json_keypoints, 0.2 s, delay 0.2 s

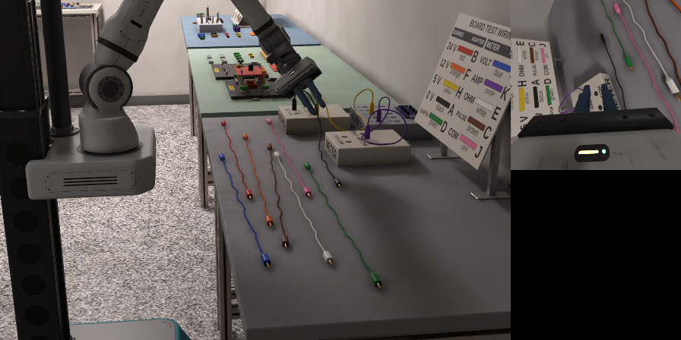R 587 -14 142, 40 -64 -66, -73 21 -64, 20. Base. Camera 219 -1826 590, 11 94 -32, 99 -12 -1
{"arm": {"points": [539.4, 62.3, 220.9, 601.8, -18.4, 154.5, 572.2, -9.8, 128.5]}, "base": [0.0, 0.0, 0.000]}

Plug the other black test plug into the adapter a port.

{"arm": {"points": [562.8, 3.2, 197.0, 610.7, -84.4, 127.3, 574.6, -80.7, 109.6]}}
